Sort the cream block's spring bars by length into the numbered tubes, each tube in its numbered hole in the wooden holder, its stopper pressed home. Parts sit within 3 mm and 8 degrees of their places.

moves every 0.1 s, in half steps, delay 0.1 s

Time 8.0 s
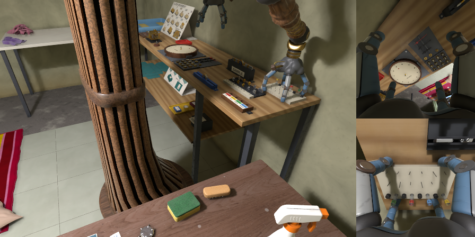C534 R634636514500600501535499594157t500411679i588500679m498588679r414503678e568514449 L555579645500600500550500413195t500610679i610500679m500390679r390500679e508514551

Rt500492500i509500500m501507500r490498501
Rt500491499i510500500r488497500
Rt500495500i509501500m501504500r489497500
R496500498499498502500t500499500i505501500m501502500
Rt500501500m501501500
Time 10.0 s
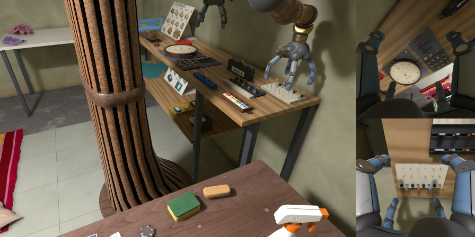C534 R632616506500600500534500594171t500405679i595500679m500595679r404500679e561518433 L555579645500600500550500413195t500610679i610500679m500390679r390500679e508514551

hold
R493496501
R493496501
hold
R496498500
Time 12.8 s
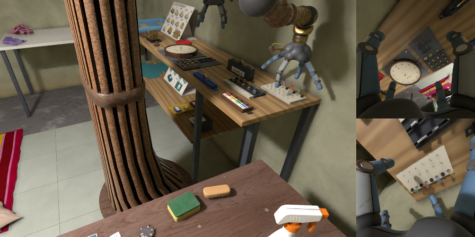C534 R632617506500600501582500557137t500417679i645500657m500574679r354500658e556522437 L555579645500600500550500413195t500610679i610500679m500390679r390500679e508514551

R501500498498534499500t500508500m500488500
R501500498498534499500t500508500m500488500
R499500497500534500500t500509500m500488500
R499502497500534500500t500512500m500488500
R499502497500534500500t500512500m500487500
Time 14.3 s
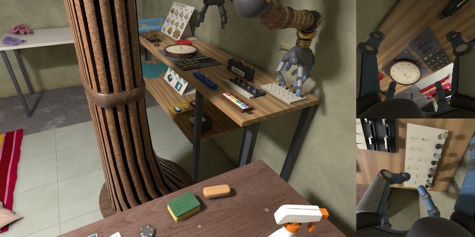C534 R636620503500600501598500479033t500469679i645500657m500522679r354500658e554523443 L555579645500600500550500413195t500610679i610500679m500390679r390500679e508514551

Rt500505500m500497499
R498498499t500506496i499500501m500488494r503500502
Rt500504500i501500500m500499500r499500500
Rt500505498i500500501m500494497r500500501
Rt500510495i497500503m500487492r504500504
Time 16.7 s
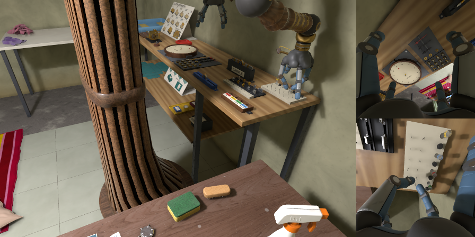C534 R636624503500600501598500479011t500484679i646500658m500516679r354500658e555523443 L555579645500600500550500413195t500610679i610500679m500390679r390500679e508514551

R500528504
R499524502
R498512499
hold
hold
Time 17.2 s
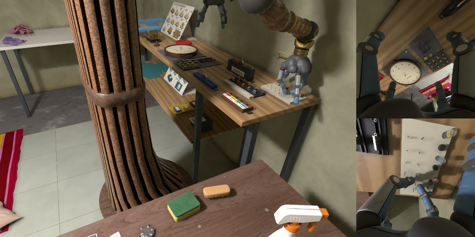C534 R637631504500600500598501479011t500484679i646500658m500516679r354500658e558521446 L555579645500600500550500413195t500610679i610500679m500390679r390500679e508514551

Rt500504500m500497500
Rt500506500m500495500
Rt500506500m500495500
Rt500506500m500494500
Rm500494499
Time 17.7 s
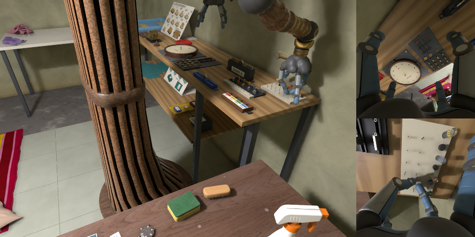C534 R637630504500600501598500479003t500490679i646500658m500512679r354500658e558521446 L555579645500600500550500413195t500610679i610500679m500390679r390500679e508514551

R496488500t500503498i499500501m500496498r501500501
R497474501i496500504r503500503
R498456504t500505498i494500505m500495498r504500503
R497446512498498499500
R500458542500494500500t500504499i498500502r502500502
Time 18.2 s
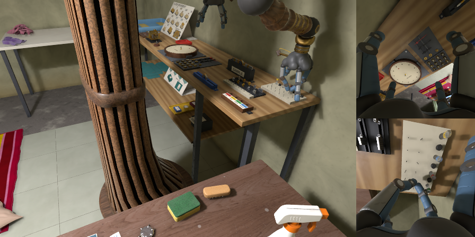C534 R637625504500600501598500479000t500493679i643500661m500509679r357500660e556522445 L555579645500600500550500413195t500610679i610500679m500390679r390500679e508514551

R505478573500488500500t500502499i497500502e552468540
R508492583500486500500t500501499i499500501m500496498r496500496
R508496577500488500500i501500499m500496498r496500496
R503498559500490500500
R500496538500494500500t500503498
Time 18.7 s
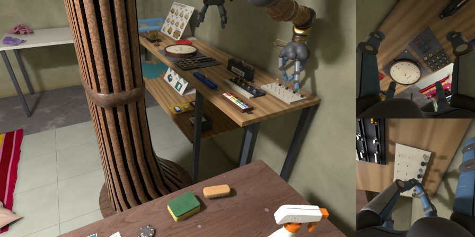C534 R639620522500600500599500488000t500493680i639500663m500509680r362500664e565516454 L555579645500600500550500413195t500610679i610500679m500390679r390500679e508514551

R497496516
R496496503503498499500
Ri499500501m500495497r495500496
Ri498500501
Rt500504498i498500502
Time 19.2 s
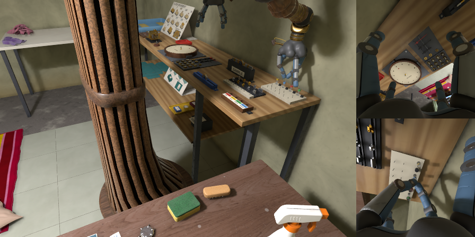C534 R639620527500600501600500492000t500493679i641500662m500509680r362500665e568514458 L555579645500600500550500413195t500610679i610500679m500390679r390500679e508515551

Ri498500501r498500498
Rt500503498i498500501
Ri499500501
Ri499500501m500496497r498500498
Rm500496498
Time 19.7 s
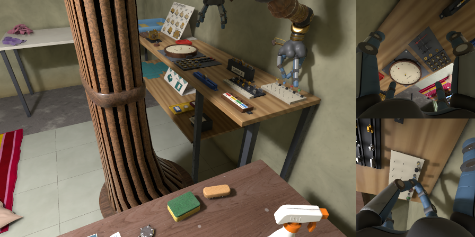C534 R639620527500600501600500492000t500493679i638500664m500509680r362500665e568514458 L555579645500600500550500413195t500610679i610500679m500390679r390500679e508514551

Ri500499500m500496498
R495498497500498500500t500501499i503500498m500498498r497500497
R492498494500492500500t500496500i506500495m500503499
R488500488500486500500t500491500i507500494m500507500r494500496
R484500482500480500500t500491500m500507500
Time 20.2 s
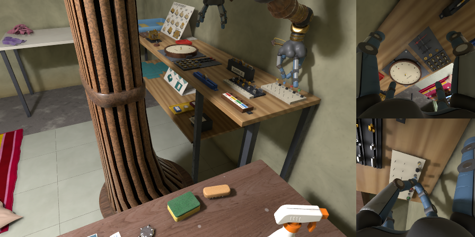C534 R639620526500600501600500494000t500492679i641500662m500510679r365500667e567514457 L555579645500600500550500413195t500610679i610500679m500390679r390500679e508514551

R480502477500474500500r495500496
R478502476500472500500t500498500i504500496r493500494
R475506473500474500500
R475510468498476499500t500501500i503500497m500499500r496500496
R476512471498482499500i504500496m500499500e488508479
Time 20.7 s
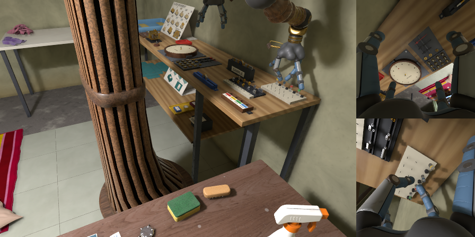C534 R634621520500600501598500517014t500483679i643500660m500516679r356500659e562518450 L555579645500600500550500413195t500610679i610500679m500390679r390500679e508514551

R480512477500490500500
R487508485
R491502496
hold
hold
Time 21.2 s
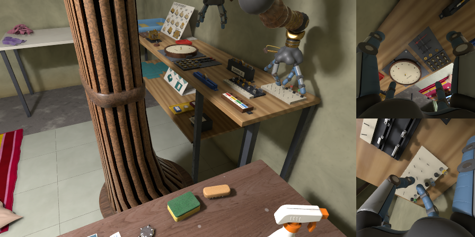C534 R630624515500600501596500526012t500484679i643500660m500515679r354500657e558521446 L555579645500600500550500413195t500610679i610500679m500390679r390500679e508514551

R501512503
R503526508
R501528507
R498522504
R498510499
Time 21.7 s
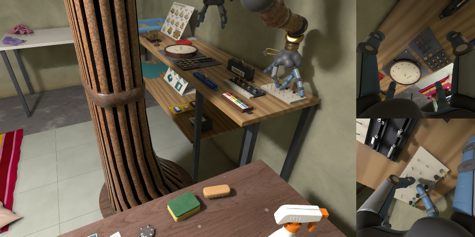C534 R631629517500600500597500526012t500484679i643500660m500515679r354500657e560520449 L555579645500600500550500413195t500610679i610500679m500390679r390500679e508514551

R496500498
R496498498
hold
hold
hold
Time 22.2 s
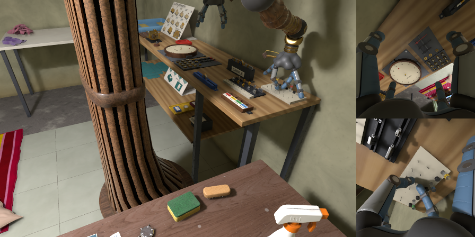C534 R631630517500600500597500526012t500484679i643500660m500515679r354500657e560520450 L555579645500600500550500413195t500610679i610500679m500390679r390500679e508515551

R498500499t500503500i503500497m500497500
Rt500505500m500495500
Rt500505500m500495500
Rt500505500m500495500
Rt500505500m500494500
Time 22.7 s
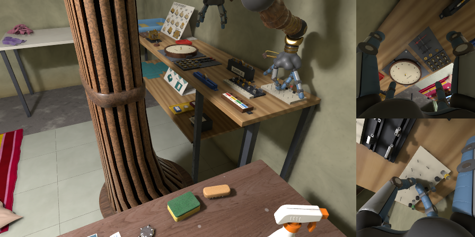C534 R631631517500600500597500526003t500489679i642500661m500511679r354500657e560520450 L555579645500600500550500413195t500610679i610500679m500390679r390500679e508514551

Rt500502499m500498499
R496496500i502500498m500497497r503500503
R497488501i501500499r505500504
R497474501t500503499i500500499m500496498r506500505
R499456502i501500499r506500505
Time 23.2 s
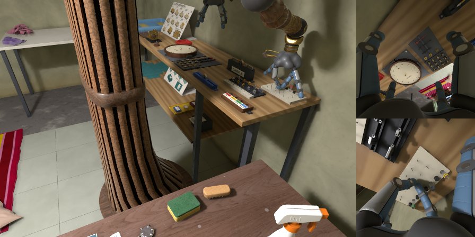C534 R631629517500600500597500526000t500490679i640500663m500509678r358500661e560520450 L555579645500600500550500413195t500610679i610500679m500390679r390500679e508514551

R503446508
R520460527
R534480545i503500498r502500501e561456549
R534490545
R525496532
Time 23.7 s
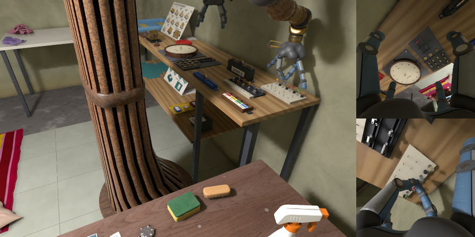C534 R637620524500600500597500526000t500491679i639500664m500509679r363500665e565516452 L555579644500600500550500413195t500610679i610500679m500390679r390500679e508514551

R508498515
hold
hold
hold
hold
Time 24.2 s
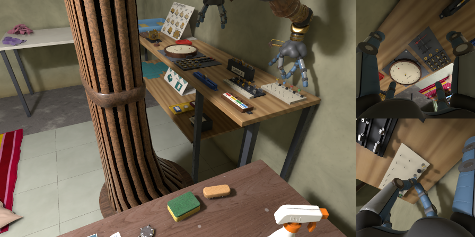C534 R639620527500600500597500526000t500491679i641500662m500509679r363500665e569513457 L555579645500600500550500413195t500610679i610500679m500390679r390500679e508515551

hold
R500500500
hold
R498498499
hold
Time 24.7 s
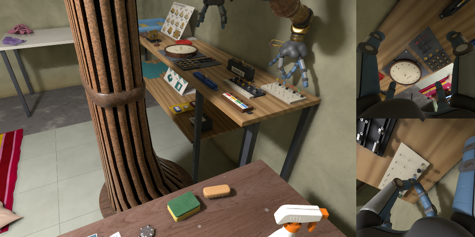C534 R639620527500600500597500526000t500491679i641500662m500509679r363500665e569513457 L555579645500600500550500413195t500610679i610500679m500390679r390500679e508514551

hold
hold
R496504498
R494512499
R494514499
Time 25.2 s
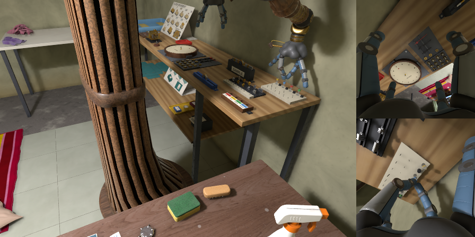C534 R639621526500600500597500526000t500491679i641500662m500509679r363500665e569513457 L555579645500600500550500413195t500610679i610500679m500390679r390500679e508514551

R496512498m500497499
R499506497t500501500m500499500
Rt500499500m500501500
Rt500498500
Rm500502499
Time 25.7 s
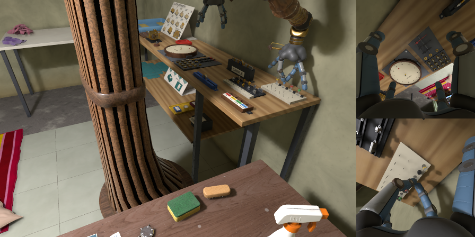C534 R639624526500600500597500526000t500490679i641500662m500510679r363500665e570512459 L555579645500600500550500413195t500610679i610500679m500390679r390500679e508514551

Rt500497500m500503500
Rt500495500i501500499m500506500r498500499
Ri503500497r495500496
Ri504500496m500503500r493500495
Ri504500496r494500495
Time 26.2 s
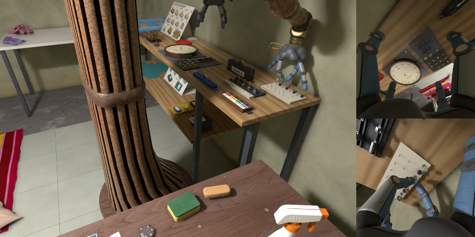C534 R639624526500600500597500526011t500485679i642500661m500515679r360500662e569512459 L555579645500600500550500413195t500610679i610500679m500390679r390500679e508514551

R494496499r496500497
R486492496500502500500r499500499
R477488492500506500500i501500499r496500497
R460492481500512500500r498500498
R441498475500516500500
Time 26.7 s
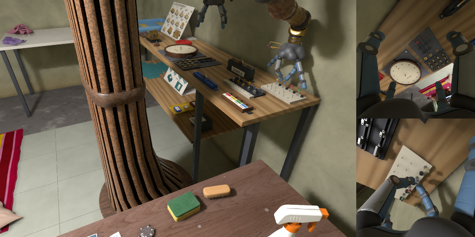C534 R636622525500600500597500523012t500484679i645500658m500516679r355500658e567514456 L555579645500600500550500413195t500610679i610500679m500390679r390500679e508514551

R433502473500514500500
R437504475500510500500e448532469
R449504481498506499500e465520479
R467504487
hold
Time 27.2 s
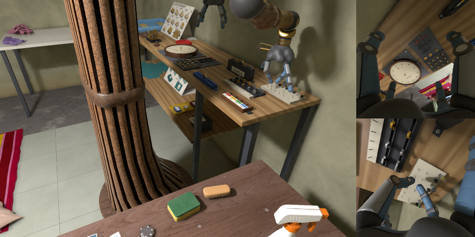C534 R621623519501600500599499513012t500484679i646500657m500516679r354500658e552525446 L554579645500600500550500413195t500610679i610500679m500390679r390500679e508515551

R495500497
hold
hold
hold
hold
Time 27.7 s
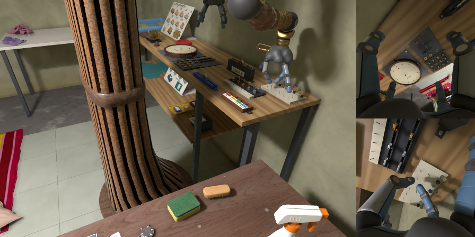C534 R620624519500600500599500513012t500484679i646500657m500516679r354500658e550525445 L555579645500600500550500413195t500610679i610500679m500390679r390500679e508514551

hold
R496498498
hold
hold
R500514504
R500528509
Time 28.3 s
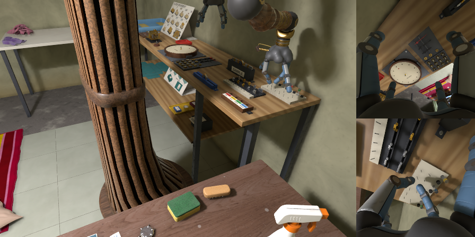C534 R620624519500600500599500513012t500484679i646500657m500516679r354500658e550525445 L555579645500600500550500413195t500610679i610500679m500390679r390500679e508514551

R501530507
R501524503
R497514501
hold
hold
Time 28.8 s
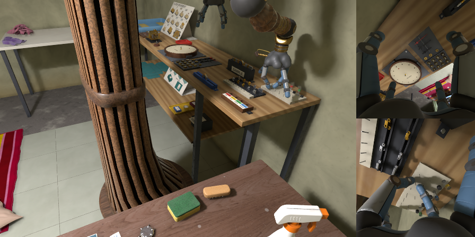C534 R621631520500600500599500513012t500484679i646500657m500516679r354500658e553524449 L555579645500600500550500413195t500610679i610500679m500390679r390500679e508514551

hold
hold
R498498499t500506500m500495500
hold
Rt500506500m500494500
